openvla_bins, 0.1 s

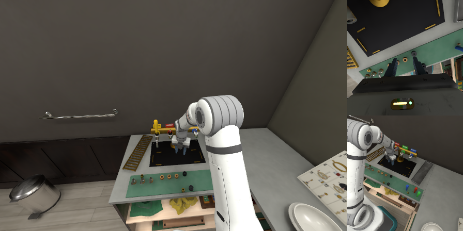R 46 246 782, 0 85 53, 97 13 -20, 42. Base. Camera 806, 0 -85 -53

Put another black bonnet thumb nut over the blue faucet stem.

135 146 122 129 115 119 98 128 128 128
